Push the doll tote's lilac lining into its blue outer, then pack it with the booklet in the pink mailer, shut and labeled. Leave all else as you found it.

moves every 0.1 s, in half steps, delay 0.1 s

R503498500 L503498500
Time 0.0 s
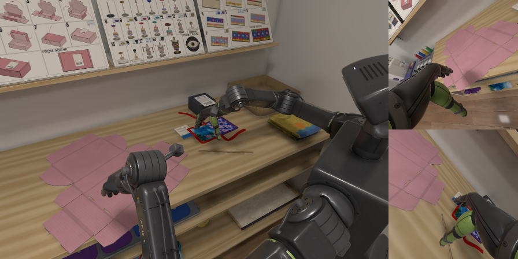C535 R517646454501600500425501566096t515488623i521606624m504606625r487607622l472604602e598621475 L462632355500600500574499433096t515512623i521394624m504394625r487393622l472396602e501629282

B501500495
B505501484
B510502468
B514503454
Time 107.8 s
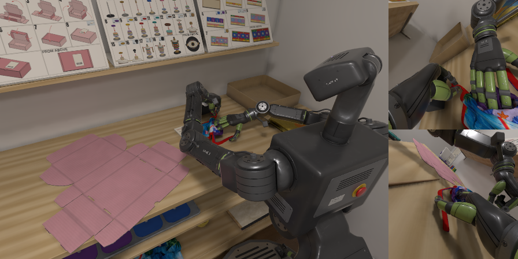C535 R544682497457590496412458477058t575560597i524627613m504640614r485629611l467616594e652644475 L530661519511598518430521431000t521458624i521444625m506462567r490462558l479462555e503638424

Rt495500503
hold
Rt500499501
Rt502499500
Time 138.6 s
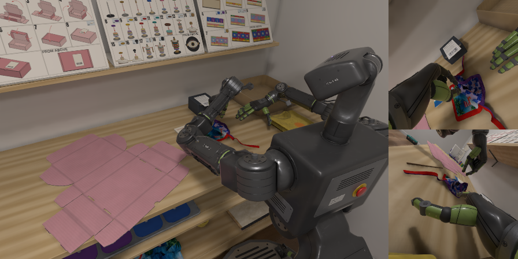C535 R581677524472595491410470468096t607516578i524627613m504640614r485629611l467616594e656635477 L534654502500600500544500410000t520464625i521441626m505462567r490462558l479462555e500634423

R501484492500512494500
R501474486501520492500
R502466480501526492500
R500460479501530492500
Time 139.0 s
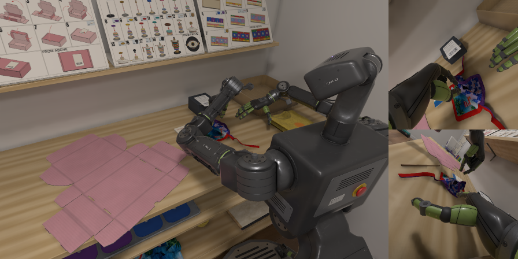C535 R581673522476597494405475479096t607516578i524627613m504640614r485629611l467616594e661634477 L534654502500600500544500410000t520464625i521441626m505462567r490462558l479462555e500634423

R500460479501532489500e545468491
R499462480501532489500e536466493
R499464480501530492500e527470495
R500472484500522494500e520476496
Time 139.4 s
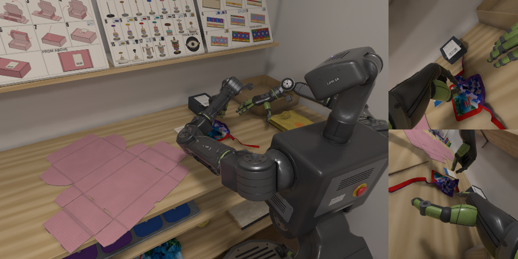C535 R582665518484599501401484505096t607516578i524627613m504640614r485629611l467616594e673626474 L534654502500600500544500410000t520464625i521441626m505462567r490462558l479462555e500634423

R499480490502514496500
R499488493500508497500
hold
hold
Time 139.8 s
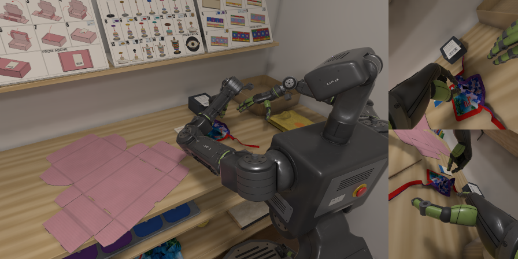C535 R582662517486599502402486512096t607516578i524627613m504640614r485629611l467616594e675623474 L534654502500600500544500410000t520464625i521441626m505462567r490462558l479462555e500634423

hold
Rt480486523i498484509m500470511r503480509l505489509
Rt451476539m499473510
Rt420477540m499478507r502484507
Rt430487522i499491504m500490502r500494503
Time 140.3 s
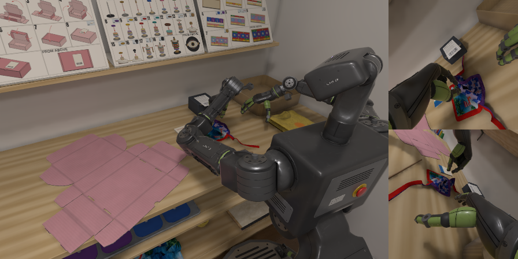C535 R582662517486599502402486512096t574496610i522613621m504614624r487611620l471605602e675623474 L534654502500600500544500410000t520464625i521441626m505462567r490462558l479462555e500634423

Rt458495506
Rt487498500
Rt495499500
hold
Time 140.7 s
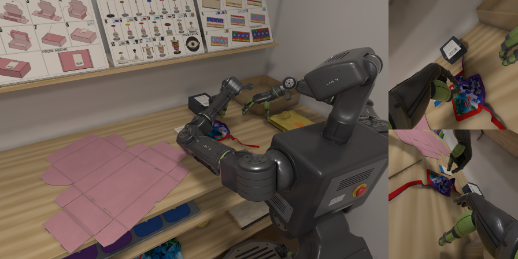C535 R582662517486599502402486512096t518488623i521606624m504607626r487607622l472601604e675623474 L534654502500600500544500410000t520464625i521441626m505462567r490462558l479462555e500634423

hold
R501498492500504500500t499511501i500489501m500488500r500488500l500489505
R500498484499512498500t500517501i500488501
R499498474497520497500t500515501i500487500m500489500r500490499l500489504
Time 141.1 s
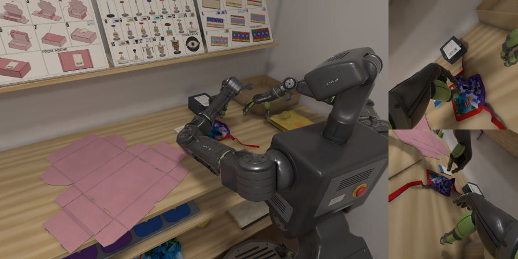C535 R582662516486599502402486514089t515495624i521598626m504599626r487600622l472595607e675623474 L534654502500600500544500410000t520464625i521441626m505462567r490462558l479462555e500634423

R499496464498526494500t500512500i500489500m500489500r500489499l500488501
R498498457498530494500t500514500i500488500m500489500r500489500l500489500
R500498456496532495500t500513500i500488500m500488500r500487500l500490499
R500498456496534495500t500511500i500488500m500488500r500488500l500489500
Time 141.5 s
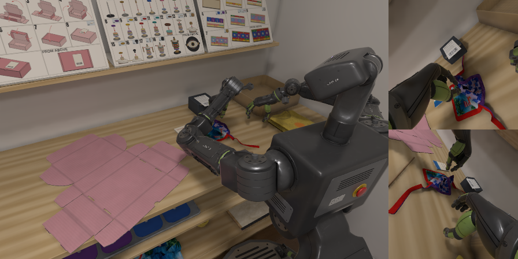C535 R582662507491600502408491537052t515515624i521581625m504583626r487584622l473578609e680621472 L534654502500600500544500410000t520464625i521441626m505462567r490462558l479462555e500634423

R500498456496534495500t500509500i500488500m500488500r500488500l500495500
R498498454496534495500t500508500i500495500m500488500r500489500l500495500
R498498457496534495500t500502500i500494500m500494500r500495500l500498500
R498498457496534495500t500503500m500496500r500496500
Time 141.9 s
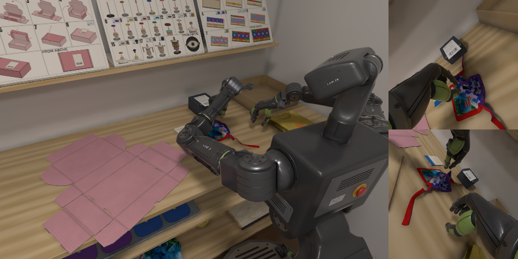C535 R582662498495600502420495560030t515525625i521570626m504569626r487570622l472570609e680620472 L534654502500600500544500410000t520464625i521441626m505462567r490462558l479462555e500634423

R497498456496532495500t500507498i500494499m500498499
R495498457498532494500t500502500i500499500
R492500457498534494500m500499500e461494519
R484504456496534495500
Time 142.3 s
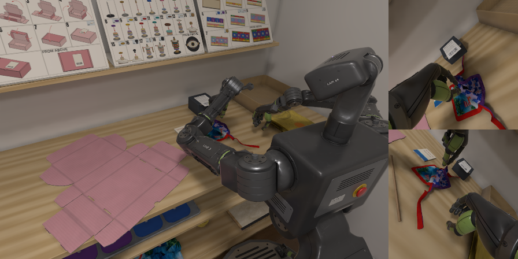C535 R582662490499600501435498576024t515528624i521566625m504567625r487568622l472570609e676620473 L534654502500600500544500410000t520464625i521441626m505462567r490462558l479462555e500634423

R474508457497534497500
R465512456499534498500
R460514455500534500500
R458514457500534500500
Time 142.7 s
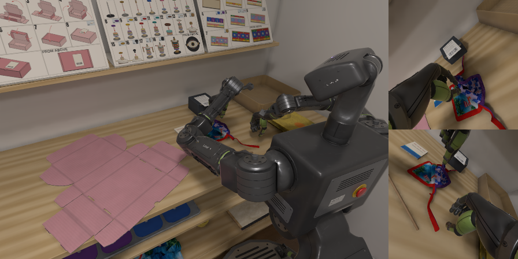C535 R575665480500600500460500592026t515526624i521567626m504567626r487568622l472570609e658622480 L534654502500600500544500410000t520464625i521441626m505462567r490462558l479462555e500634424

R458514457500534500500
R458514457500534500500e406498509
R458514457499532498500e405476505
R460512458499532498500e408474499
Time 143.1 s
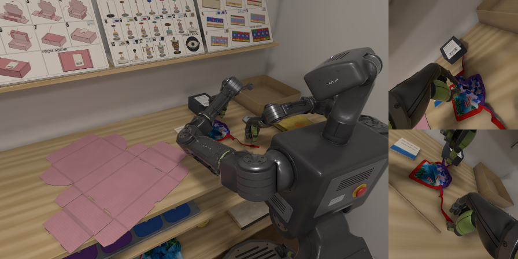C535 R567668472500600500482500598026t515526624i521567626m504567626r487568622l472570609e643624481 L534654502500600500544500410000t520464625i521441626m505462567r490462558l479462555e500634424

R465512461500530500500e420482494
R473508471500522500500e438488492
R483504480500514500500e460494492
R494502490500508500500e482494497
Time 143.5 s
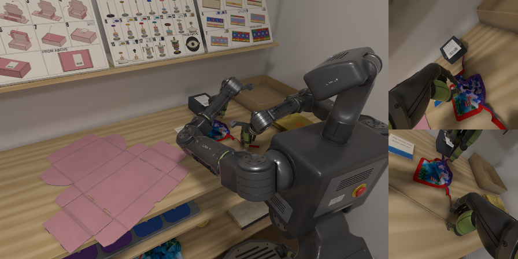C535 R560671465501600500501500600026t515526624i521567626m504567626r487568622l472570609e625620480 L534654502500600500544500410000t520464625i521441626m505462567r490462558l479462555e500634423

Re497500500
R500498497
hold
hold
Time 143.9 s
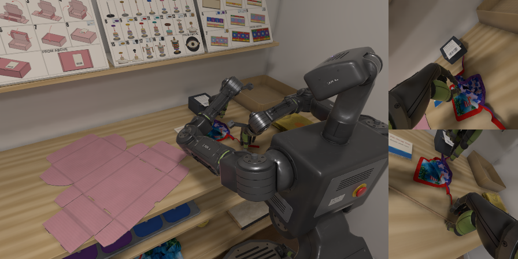C535 R560671464500600500503500600026t515526624i521567626m504567626r487568622l472570609e622619480 L534654502500600500544500410000t520464625i521441626m505462567r490462558l479462555e500634423

R500502500e501490502
R500508500e503486503
R502514499500498503500e503494500
R502518499e503496500
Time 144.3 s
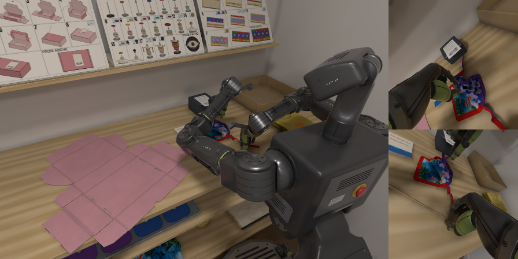C535 R559673464500600500503500600026t515526624i521567626m504567626r487568622l472570609e622618480 L534654502500600500544500410000t520464625i521441626m505462567r490462558l479462555e500634423

R502522499e501492502
R500522500500498500500e501496502
R500516500e501494502
R502510499e497490500
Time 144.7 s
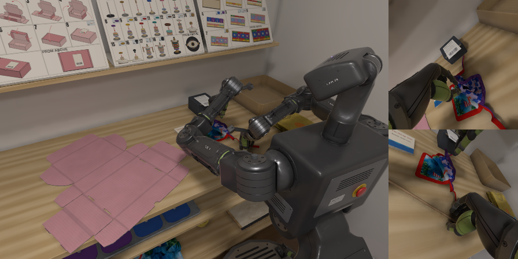C535 R559677464499600500501500600026t515526624i521567626m504567625r487568622l472570609e622617480 L534654502500600500544500410000t520464625i521441626m505462567r490462558l479462555e500634423

Re497494500
R502508499500500500500m500501500
hold
hold
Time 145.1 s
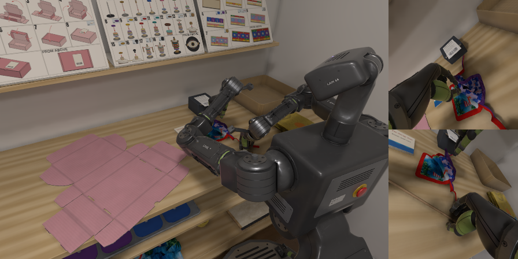C535 R559677464499600500501500600026t515526624i521567626m504567625r487568622l472570609e622615480 L534654502500600500544500410000t520464625i521441626m505462567r490462558l479462555e500634423

R502506499500500500500t500505500i500495500m500496500r500495500l500495500
hold
Rt500506500i500494500m500495500r500495500l500495500
Rt501507500i500494500m500495500r500495500l500495500
Ri500494500m500495500r500495500l500495500
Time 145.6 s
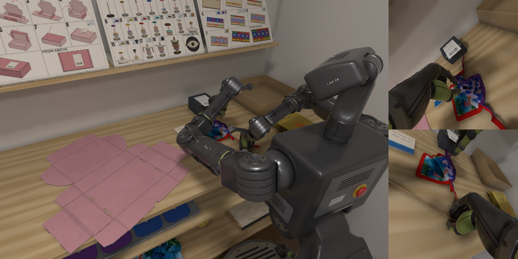C535 R559677464498600500501500600020t514527625i521562626m504563625r487563622l472565609e623615480 L534654502500600500544500410000t520464625i521441626m505462567r490462558l479462555e500634423

Rt501508499i500494500m500495500r500495500l500495500
Rt501510499i500494500m500495500r500495500l500494500
Ri500494500m500495500r500495500l500494500
Rt501511499m500495500r500495500l500495500
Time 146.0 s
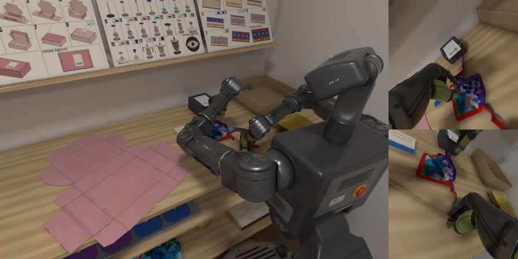C535 R559677464498600499501501600012t514529626i521555626m504557625r487557622l472558609e623615480 L534654502500600500544500410000t520464625i521441626m505462567r490462558l479462555e500634423

Rt501512499m500495500r500496500
Rt501512499
Rt501512497i500497499
Rt502517495i499493498m500497499r500497500l501498500
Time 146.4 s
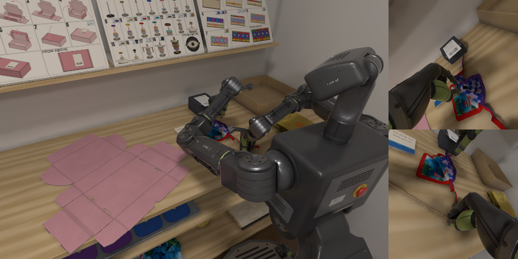C535 R559677464498600499501501600002t514533627i521551626m504551626r487551622l472553609e623615480 L534654502500600500544500410000t520464625i521441626m505462567r490462558l479462555e501634423

Rt501514495i499492497r500496500l501496500
Rt501512496m500496498
Ri500495498
hold
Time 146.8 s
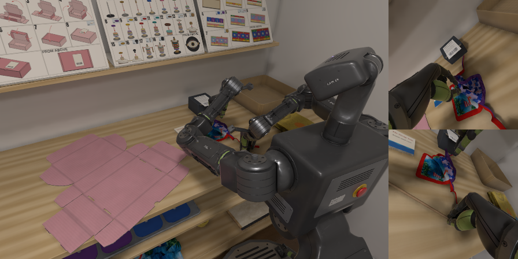C535 R559677464498600500501500600000t515536626i521547624m504549625r487548622l473550609e623615480 L534654502500600500544500410000t520464625i521441626m505462567r490462558l479462555e501634423

Ri500498499m500498499
Rt501513496r501498499
hold
hold
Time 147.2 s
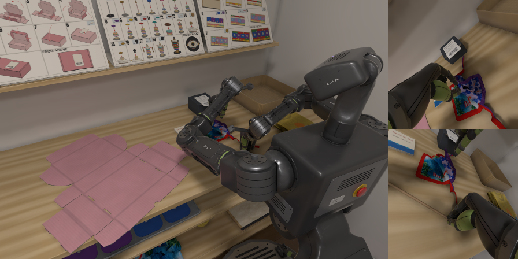C535 R559677464498600500501500600000t514536625i521545624m504549625r487548622l473549609e622615480 L534654502500600500544500410000t520464625i521441626m505462567r490462558l479462555e500634423

hold
R503506497e497496500
R503504497i500501501e493488498
R503498497e496480501
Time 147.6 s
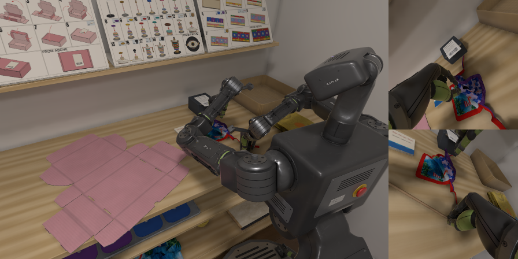C535 R559677464498600500501500600000t514536625i521545624m504549625r488547622l473549609e622614480 L534654502500600500544500410000t520464625i521441626m505462567r490462558l479462555e500634423

R503492497e496478498
R503486497t501509498i499495498r500499500e500480500
R502478499t502509497m500499499
R500472500t502509497i499497498r500504500l500503500e502478499
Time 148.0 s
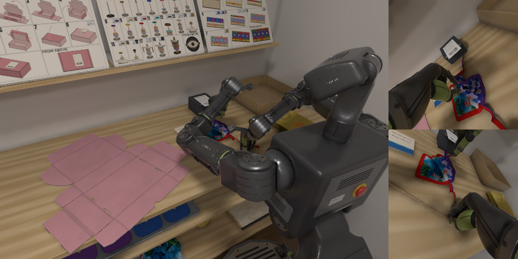C535 R560676464499600500501500600000t514541624i521549625m504549625r488546621l473549609e622610480 L534654502500600500544500410000t520464625i521441626m505462567r490462558l479462555e500634423

R500472497e497470497
R500478497t502511496i499495498m501498499e497472497
R502484499t502512496r500501500e500474497
R502492499t503513496i500493498l500501500
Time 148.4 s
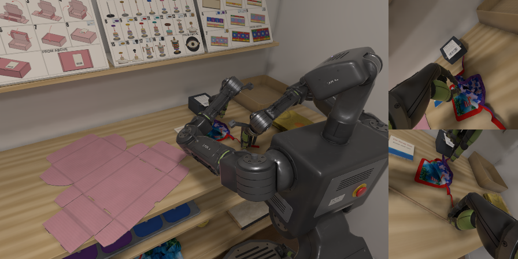C535 R559670464498600500501500600000t514542624i521550625m504550625r488550621l473552609e622603479 L534654502500600500544500410000t520464625i521441626m505462567r490462558l479462555e500634423

Rt503514495i500492497m500497499r500499500
Rt502506498i500496498m500499499r500501500
Rt501502499i499498499m500499500
Rt501502499
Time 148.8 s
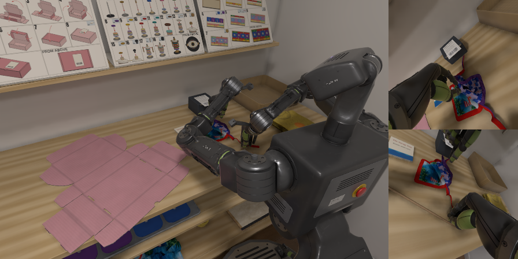C535 R560670464498600500501500600000t514542624i521550625m504550625r488550621l473553609e622602479 L534654502500600500544500410000t520464625i521441626m505462567r490462558l479462555e500634424

Ri500498500
Rt501497501i501506502m500499499r500499500
Rt500482503i500522504m501490484r501491492l502496497
Rt498462502i498537502m502488465r503483472l508486485
Rt500455499i496544497m502496457r503488455l509483466
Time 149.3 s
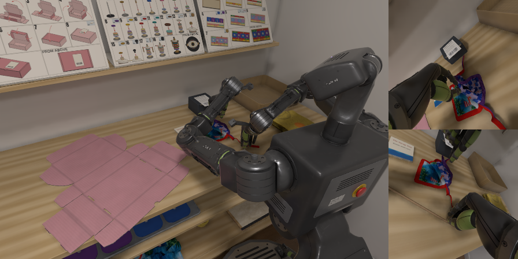C535 R560670464498600500501500600008t514531626i522565629m505542614r489544615l474550607e622602479 L534654502500600500544500410000t520464625i521441626m505462567r490462558l479462555e500634424

Rt502466496i496531495m501504469r501499459l504491460
Rt502481496i496519495r499505479l500500470
Rm500502495r499503494l499503487
Rl500501496
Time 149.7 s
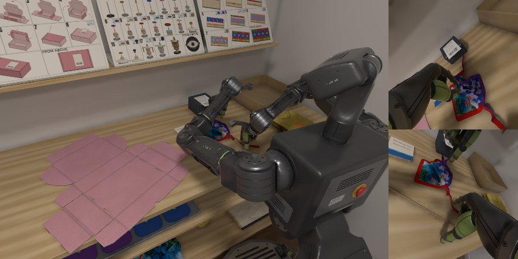C535 R560670464498600500501500600066t515491624i517602625m506543576r491538570l480537566e622602479 L534654502500600500544500410000t520464625i521441626m505462567r490462558l479462555e500634424

Rr500501499
Rt500504501i499496501r500502497l499501497
Rt500515501i499483499
R502500499t500516498i500484497
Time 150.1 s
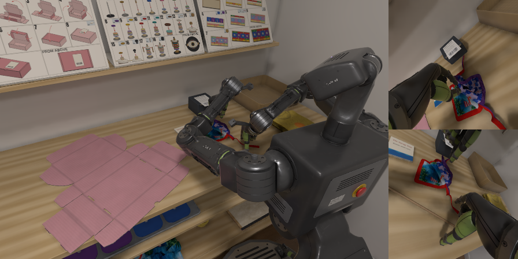C535 R560670464498600500501500600061t515494624i515598625m507543574r490540566l479539560e622602479 L534654502500600500544500410000t520464625i521441626m505462567r490462558l479462555e500634424

R502502499t500513495i500487492
R502504499t500511488i501488484
Rt501511485i501489487
R500502500t501512488i501490492
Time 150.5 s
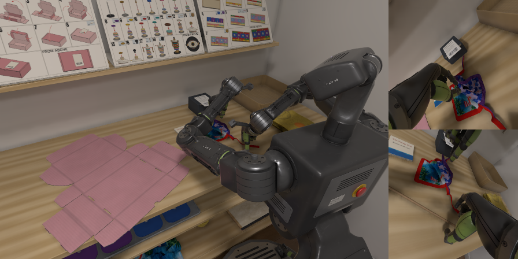C535 R560671464498600500501500600032t516513613i516577609m507543574r490540566l478539560e622603479 L534654502500600500544500410000t520464625i521441626m505462567r490462558l479462555e500634424

R500504500t501512493i501491498
R502506499t500510498i501490500
R500504497t501509500i501495500
R500504497500500497500t500504500i500499500
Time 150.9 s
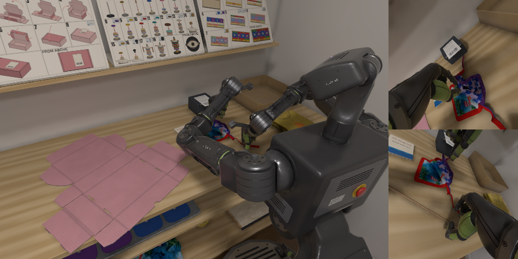C535 R560672464498600500501500600015t517525606i517567608m507543574r490540566l478539560e622604479 L534654502500600500544500410000t520464625i521441626m505462567r490462558l479462555e500634424

R502504499t500501498i501494497m500500499r500500499l501500499
R502504499t500499500i500498500m500501500r499500500l501500500
R502504499t500501501
R502504499t501505499i501495499m500500499r500500499l500500499
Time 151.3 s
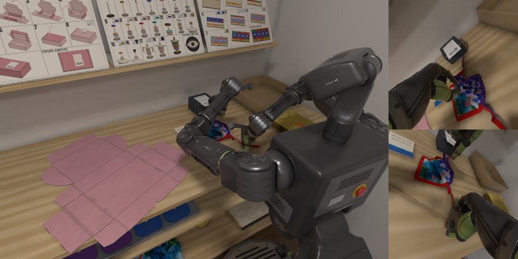C535 R560673464500600500501500600011t517527606i518564607m507543574r490540566l479539559e621604479 L534654502500600500544500410000t520464625i521441626m505462567r490462558l479462555e500634424

R502504499t501500500i500500501m499500500r501500500l500501500
R502504499t501500500i500501501m500500501l500500501
R502502499t500499501i499503501m500500501r500500501l500500501
R502502499
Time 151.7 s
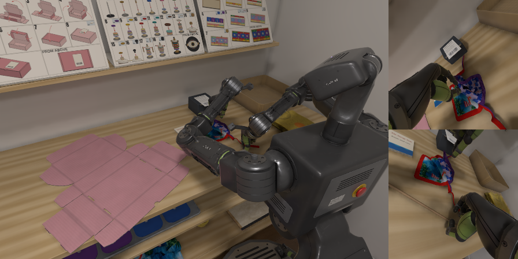C535 R560674464500600500501500600010t518529606i518564608m506544574r491540566l479539560e621605479 L534654502500600500544500410000t520464625i521441626m505462567r490462558l479462555e500634424

R500504497
R499504498
R500504500
R502504499
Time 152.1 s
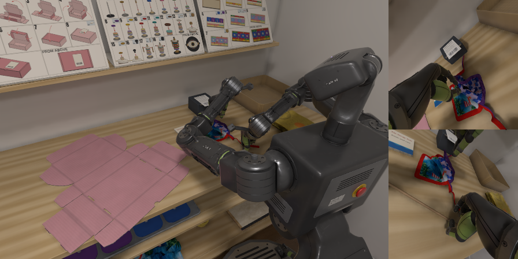C535 R560675465500600500502500600010t518529607i518565608m506544574r490540566l479539560e621606479 L534654502500600500544500410000t520464625i521441626m505462567r490462558l479462555e500634424

hold
R502500499
R502500499
hold
hold
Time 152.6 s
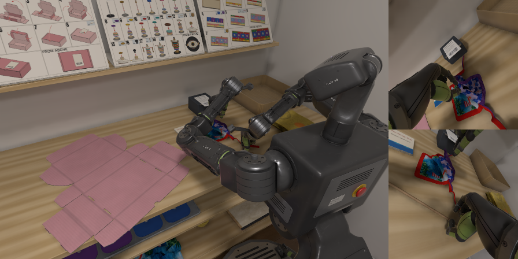C535 R560676465500600500501500600010t518529607i518565608m506544574r490540566l479539560e621606479 L534654502500600500544500410000t520464625i521441626m505462567r490462558l479462555e500634424

R502502496
R500506494
R499512493
R500516494
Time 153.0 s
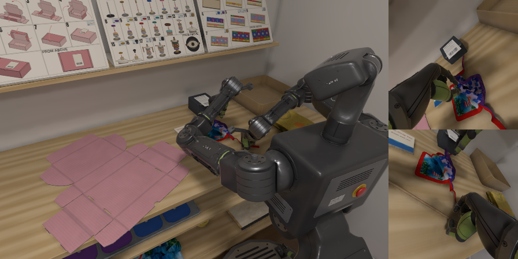C535 R560678464500600500501500600010t518529607i518565608m506544574r490540566l479539560e620607479 L534654502500600500544500410000t520464625i521441626m505462567r490462558l479462555e500634424

R502518496
R500516497
R500510497
R500506500
